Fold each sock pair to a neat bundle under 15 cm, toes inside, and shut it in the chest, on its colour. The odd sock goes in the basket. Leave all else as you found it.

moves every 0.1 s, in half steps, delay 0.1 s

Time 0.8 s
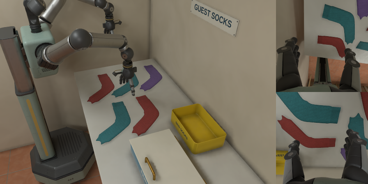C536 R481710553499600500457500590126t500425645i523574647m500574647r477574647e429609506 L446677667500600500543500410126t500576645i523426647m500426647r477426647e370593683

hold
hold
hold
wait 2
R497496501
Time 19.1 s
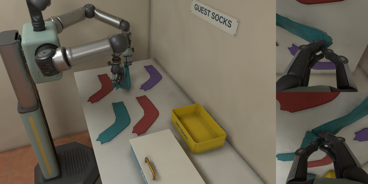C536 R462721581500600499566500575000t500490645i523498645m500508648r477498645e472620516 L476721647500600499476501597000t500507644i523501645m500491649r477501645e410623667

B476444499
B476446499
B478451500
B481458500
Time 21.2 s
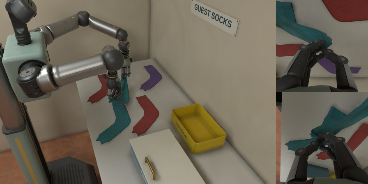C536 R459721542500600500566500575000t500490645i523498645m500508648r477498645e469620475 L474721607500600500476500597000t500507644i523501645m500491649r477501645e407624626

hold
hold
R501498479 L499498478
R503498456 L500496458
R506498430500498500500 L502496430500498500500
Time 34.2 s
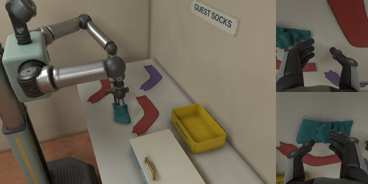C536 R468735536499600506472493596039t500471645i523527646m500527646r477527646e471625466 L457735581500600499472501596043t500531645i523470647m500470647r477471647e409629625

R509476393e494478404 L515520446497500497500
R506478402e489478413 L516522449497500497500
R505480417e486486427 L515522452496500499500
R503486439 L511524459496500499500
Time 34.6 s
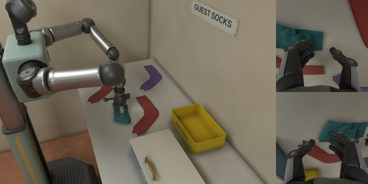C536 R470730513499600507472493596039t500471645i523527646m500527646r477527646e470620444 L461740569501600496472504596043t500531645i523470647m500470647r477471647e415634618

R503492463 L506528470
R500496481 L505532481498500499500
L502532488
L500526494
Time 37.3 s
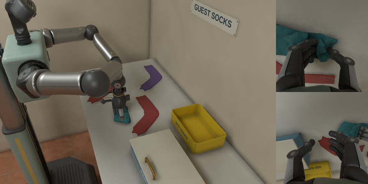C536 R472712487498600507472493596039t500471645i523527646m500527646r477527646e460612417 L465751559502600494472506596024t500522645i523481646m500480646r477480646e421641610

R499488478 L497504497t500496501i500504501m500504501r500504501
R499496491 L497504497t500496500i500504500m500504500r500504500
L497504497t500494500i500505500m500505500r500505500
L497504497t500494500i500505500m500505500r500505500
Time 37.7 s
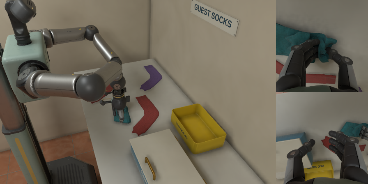C536 R472710483498600507472493596039t500471645i523527646m500527646r477527646e456612411 L465750558502600494472506596016t500518645i523485646m500485646r477485647e421641609

R497498501 L497504497t500495500i500504500r500505500
L496504499t500495500i500505500m500505500r500505500
L496504499t500494500i500504500m500505500r500505500
L496504499i500504500r500505500
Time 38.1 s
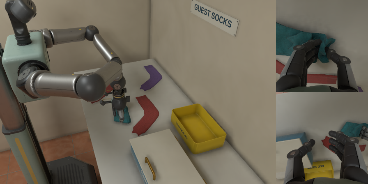C536 R472710483498600506472493596039t500471645i523527646m500527646r477527646e456612412 L466750556502600494473506596006t500513646i523491646m500490647r477491647e421641608

L497506497t500494499i500505500m500505500r500506500
L497506497t500498499i500505500m500506500r500506500
L497496497i500505500m500501500r500506500
L498480495i500506499r500506499
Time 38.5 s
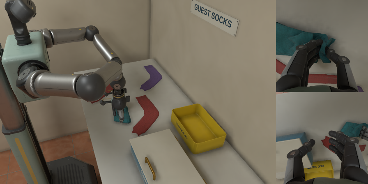C536 R472710483498600506472493596039t500471645i523527646m500527646r477527646e456612412 L466750556502600494472506596004t500514646i523494647m500491647r477495648e422641607

L498460489t500493498i500502499m500503499r500503499
L501440479t500490497i500502499m500506498r500503498
L505436463t500487495i500503498m500508497r500504497
L509442446
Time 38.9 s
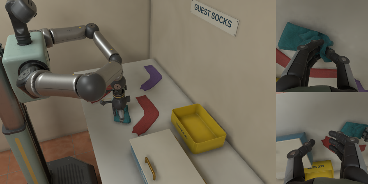C536 R472710483498600506472493596039t500471645i523527646m500527646r477527646e456612412 L466741552502600494472506596004t500512646i523497647m500490648r477498647e422637607

L514456433m500509497e525476443
L515474423
L515496423
L511514428
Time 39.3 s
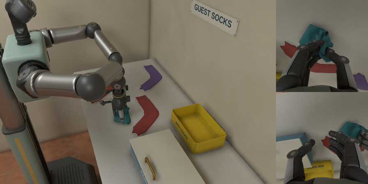C536 R472710483498600506472493596039t500471645i523527646m500527646r477527646e456612412 L470734535502600495472506596004t500511646i523498646m500490648r477499646e428633592

L510528438
L509538452
L506540466
L503532480
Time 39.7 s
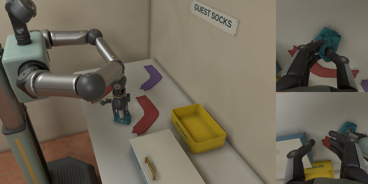C536 R472710483498600506472493596039t500471645i523527646m500527646r477527646e457612412 L473741524501600495472506596004t500511646i523498646m500490648r477499646e431639581

L500520489
hold
L498500499
hold
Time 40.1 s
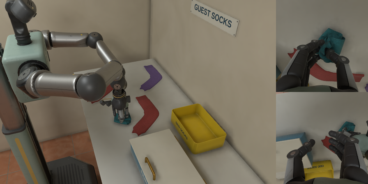C536 R472710483498600506472493596039t500471645i523527646m500527646r477527646e457612412 L473744522502600495473506596004t500511646i523498646m500490648r477499646e431641579

R497498501
hold
hold
L495500502
hold
hold
L497498501
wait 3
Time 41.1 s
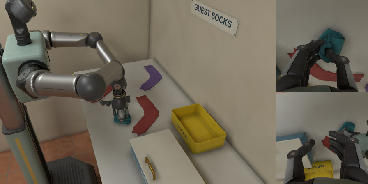C536 R472710483498600506472493596039t500471645i523527646m500527646r477527646e457612412 L473744522502600495473506596004t500511646i523498646m500490648r477499646e431641579

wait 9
L499498497t500492496i500499500m500506497r500499500
L499498496t500503498i500489501m500496499r500488501
L498500493t500514499i500480501m500486499r500480501
L498500493t500517499i500480500m500484499r500480500
L499498496t500518500i500484500m500486499r500483500
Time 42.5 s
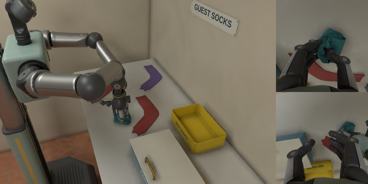C536 R472710483498600506472493596039t500471645i523527646m500527646r477527646e457612412 L473744521502600495473506596011t500514645i523489646m500486647r477489646e431641578

L499498496t500514500m500493500r500490500
L499498496t500511500r500495500
L498498493
L502498484
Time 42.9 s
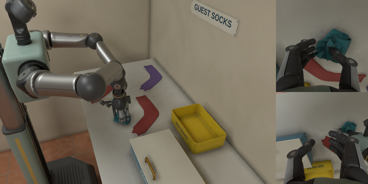C536 R472710483498600506472493596039t500471645i523527646m500527646r477527646e457612412 L474744520502600495473506596041t500531645i523474646m500473647r477473647e431642577

L505500474t500501500
L506500466t500499500
L507498462t500498500
L509496463t500497500
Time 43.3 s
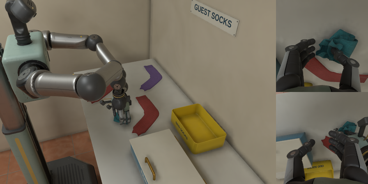C536 R472710483498600506472493596039t500471645i523527646m500527646r477527646e457612412 L475744515502600495473506596044t500535645i523473646m500473647r477473646e432642571

L508490467t500496500
L504474476t500496500e500484470
R497498503 L501456485t500496500e501474485
R491502514498504499500 L499450496e501470496
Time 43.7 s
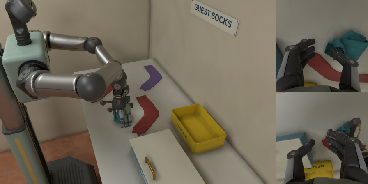C536 R472710483498600506472493596039t500471645i523527646m500527646r477527646e457612412 L477742507502600495473506596041t500531645i523473646m500473647r477473646e432641563

R485504524498508499500 L496452505
R480508537500510500500 L489452530
R474518548497512501500r500508502 L480448556500498500500
R468522559495514502500r500511503 L472466583
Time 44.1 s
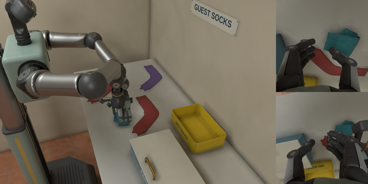C536 R470711487499600507477493597039t500471645i523527646m500527646r477519644e458612415 L477733510502600494473506596039t500529645i523473646m500473647r477473646e432635568

R466522564495516502500r500510502 L468486599504498501500
R464520566497518501500r500508501e529498579 L468498607e479488586
R464516566498518499500r500503500e525500579 L468502607504498501500e476488589
R464516566498520499500r500498500e524508581 L465504609504496501500e469494591
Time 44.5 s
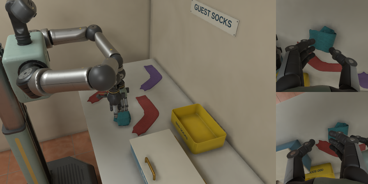C536 R464715500499600505489495599039t500471645i523527646m500527646r477530647e465612429 L471729529502600495471506596038t500529645i523473646m500473647r477473646e429632589

R464516566498520499500e521510578 L466504607e466496588
R465518566500520500500e516514580 L468504607e459496585
R465518568500520500500 L468504607502498501500e453494583
R465516566499520502500 L466504605
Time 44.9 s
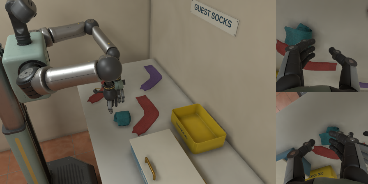C536 R457719514500600504504496600039t500471645i523527646m500527646r477528647e469613446 L464730552502600496470504595038t500529645i523473646m500473647r477473646e421630608

R465516566499520502500 L466502607502498501500
R464516564500518500500 L466502605502498501500
R464518564498518499500e498516582 L466504605502498501500e443496562
R467518562498520499500e494516581 L466504605502498501500e442494554
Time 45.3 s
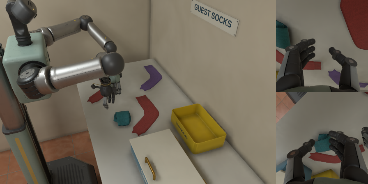C536 R450723528500600503519497598039t500471645i523527646m500527646r477528647e470618463 L457731575501600497468503595038t500529645i523473646m500473647r477473646e409630625

R466518564500520500500e490520575 L469504604502496501500e441496551
R466518564500520500500 L469504604e438498548
R466516564500520500500 L469502604502498501500
R467516562500520500500 L467502603
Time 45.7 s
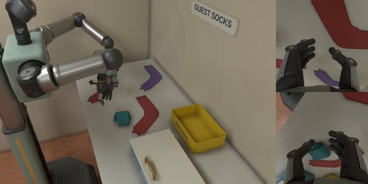C536 R442727542500600501533499594039t500471645i523527646m500527646r477528647e467622481 L450732598501600498466502594038t500529645i523473646m500473647r477473646e395628637

R467516561500520500500 L467502603502498501500
R469514557500518500500 L470502602502498501500
R471514551500516500500e473516556 L470502602504498501500e451498523
R476512542500514500500 L470502594e457498519
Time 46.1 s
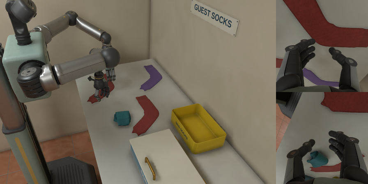C536 R436731556500600500547500588039t500471645i523527646m500527646r477528647e463627495 L443733621500600498465502594038t500529645i523473646m500473647r477473646e381629645

R481510536500512500500 L476502578502498501500e465500515
R484508526500508500500 L481502559e475502510
R489504517501506498500 L488500538502498501500e490502503
R493502508 L494498517
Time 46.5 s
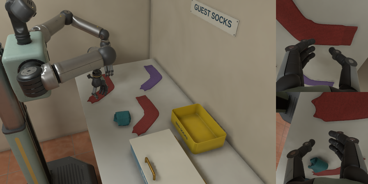C536 R431734565500600500555501584039t500471645i523527646m500527646r477528647e458630504 L438734639500600499464501593038t500529645i523473646m500473647r477473646e373629649

hold
hold
R499498496
hold
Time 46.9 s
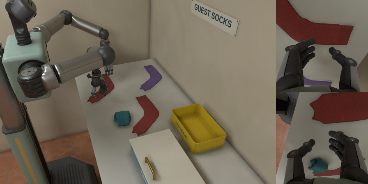C536 R430734566500600500556500583039t500471645i523527646m500527646r477528647e457630505 L437734641500600500463500593038t500529645i523473646m500473647r477473646e372629649

hold
L499498496
R499498496 L500496494
hold
hold
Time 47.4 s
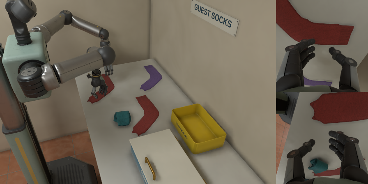C536 R431734566500600500556500583039t500471645i523527646m500527646r477528647e457630505 L437734641500600500463500593038t500529645i523473646m500473647r477473646e372629649

hold
B500501500
B498508500
B494522501
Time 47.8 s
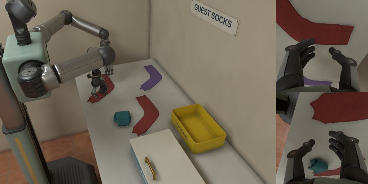C536 R431734566500600500556500583039t500471645i523527646m500527646r477528647e457630505 L437734641500600500463500593038t500529645i523473646m500473647r477473646e372629649

R497498501500500500500 B490534502
B488540502
B489537503
B493527502
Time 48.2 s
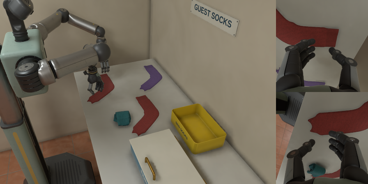C536 R421734579500600500555500583039t500471645i523527646m500527646r477528647e449630516 L427734654500600500463500593038t500529645i523473646m500473647r477473646e364629660

B497512501
hold
hold
hold
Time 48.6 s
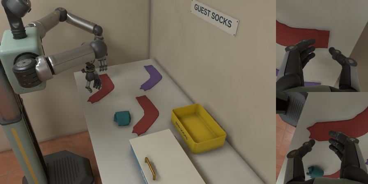C536 R419734583500600500555500583039t500471645i523527646m500527646r477528647e446630521 L424734658500600500463500593038t500529645i523473646m500473647r477473646e359629666

hold
hold
hold
hold
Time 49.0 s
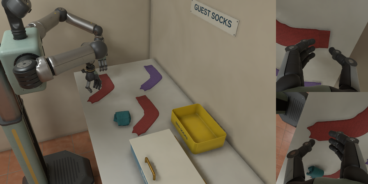C536 R418734583500600500555500584039t500471645i523527646m500527646r477528647e445630522 L424734659500600500462500593038t500529645i523473646m500473647r477473646e359629666

hold
hold
R499516497503500499500 L499516497498500499500
R499536497505500498500 L498534499494500498500
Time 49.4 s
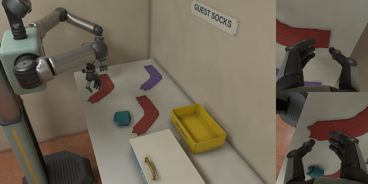C536 R419734583500600500555500583039t500471645i523527646m500527646r477528647e445630522 L425734658500600500463500593038t500529645i523473646m500473647r477473646e359629665

R500550496506500496500 L499548497493500495500
R500554494506500496500 L501552496493500495500
R500550494505500498500e502556494 L501548496
R500540496503500497500e503550491 L500540496498500499500
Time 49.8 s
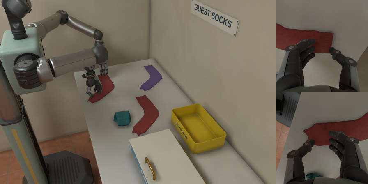C536 R419745582503600504555495583039t500471645i523527646m500527646r477528647e446637521 L424745658502600495462505593038t500529645i523473646m500473647r477473646e360634666

R500530496e498530499 L499530497
R499522497 L496522499
hold
R499508497 L499506497
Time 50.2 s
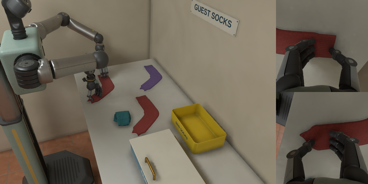C536 R419750582504600505555494583038t500471644i523527646m500527646r477528647e446644521 L425751658502600495462505593038t500528644i523473646m500473647r477473646e362637665

Rt500500501r500499500 L499506497t500501501
hold
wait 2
R502506501t500502501i500497500m500497500r500496500 L500504496t500499501i500503500m500504500r500503500
R501502503t500504500i500495500m500496500r500494499 L500504494t500496501i500505500m500506500r500505500
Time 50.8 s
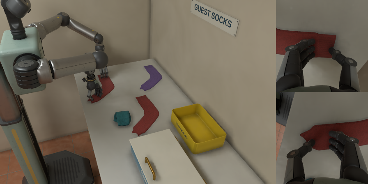C536 R419751582503600504555495583038t500472644i523527646m500527646r477527647e446644521 L425751658502600496462505593037t500528644i523473646m500473647r477473646e362637665

R503502503m500496500 L501504492
R503504503t500504500i500495500m500496500r500494500 L501504492t500496500i500505500m500506500r500505500
R503502503t500504500i500495500m500496500 L499504491t500495500i500505500m500506500r500505500
R503502503m500496500r500496500 L499504491i500505500m500506500r500505500
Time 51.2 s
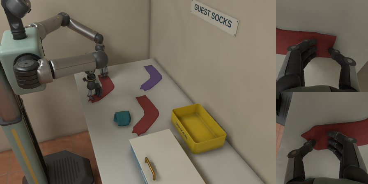C536 R419751583503600504555495583031t500474644i523522646m500523646r477521646e446644521 L425751657502600496462505593029t500525645i523478646m500479647r477478646e362637665

Rt500504501i500495500m500496500r500495500 L499504491t500496500i500505500m500506500r500505500
R502502501i500495500m500496500r500495500 L501504492t500496500i500505500m500506499r500505500
R503502503t500503501m500496500r500495500 L501504492t500496500i500505500m500506499r500505500
Rt500504500i500495500m500496500r500495500 L501504492i500505500m500505500r500505500
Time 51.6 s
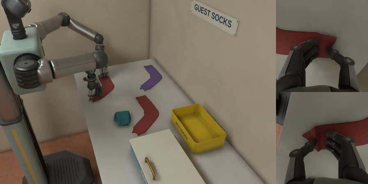C536 R420751584503600505555494583022t500478645i523517646m500518646r477516647e445644521 L425751656502600495463505593018t500522644i523484646m500485647r477484647e363637665

R503504503t500505500i500495500m500496500r500495500 L499504491t500496501i500505500m500505500r500505500
Ri500495500m500496500r500495500 L499502491i500505500m500505500r500505500
R503502503t500504500i500495500m500496500r500495500 L499502491t500497501i500505500m500505500r500505500
Rt500504500i500495500m500496500r500495500 L501504492t500496500i500505500m500505500r500505500
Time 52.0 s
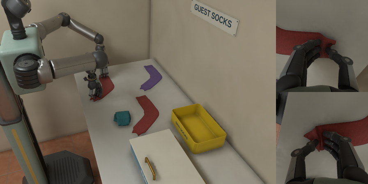C536 R420751585503600505555494583013t500483644i523511647m500513646r477510647e445644522 L426751655502600495463505593009t500517645i523490647m500491647r477489647e363638664

R501502503i500495500m500496500r500494500 L501504492t500496500i500505500m500505500r500505500
R501502503t500504501i500495500m500496500r500494500 Lt500496500i500505500m500505500r500505500
R504502501i500495500m500495500r500494500 L498504493t500496501i500505500m500505500r500505500
R502500501t500504501i500495500 L498500493t500501500i500501499m500501499r500501499
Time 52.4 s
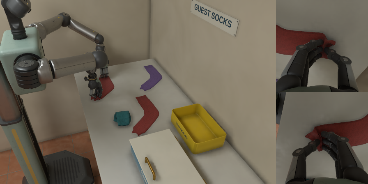C536 R421751586504600505555494583005t500487644i523506647m500509646r477504647e445644522 L426751654502600495463505593001t500514645i523495647m500496647r477495647e364638664

R502486501t500504500i500495500m500495500 L498488493t500496498i500502499m500504498r500502499
R500470500t500505500m500495500r500498499 L500472496t500492497i500504498m500506497r500504498
R499452497t500506499m500494499 L499450497t500490496i500505498m500507497r500505498
R498438495t500507499m500493499e507460494 L497436497r500504499e490466503
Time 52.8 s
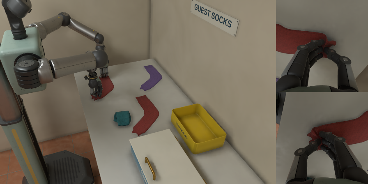C536 R422748586504600505555494583001t500488646i523501647m500507648r477501647e445643522 L426748654502600495463506593000t500514645i523498646m500496647r477498646e363637665

R500426494t500505498i500498499m500495498r500499499e507450492 L500424494
R505418491499500502500t500509496i500497498m500493497r500497499 L505416491502500501500i500501500
R516424480497500503500t500512494i500496497m500490495r500496498 L518422481506500502500
R528430470494500504500m500490496e513446471 L529428468508500503500
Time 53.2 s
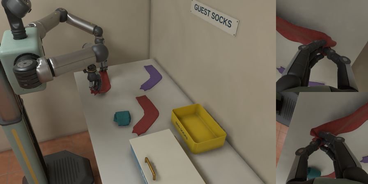C536 R423731585503600505555494583000t500490646i523498646m500508649r477498646e448631518 L427731653502600495462505593000t500513644i523501645m500495647r477501645e360627665

R531444467494500504500i500498499e507440475 L530444464507500505500
R525460473494500504500e502454484 L524460470505500504500
R512478485 L513478483504500501500
Rt500509496 Lt500492497
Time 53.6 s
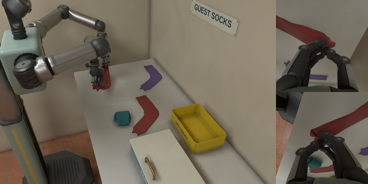C536 R428721580500600501555499583000t500492645i523496644m500509649r477496645e449622514 L433721647500600500462500593000t500513644i523502645m500495647r477502645e366623662

hold
R499500497
hold
hold
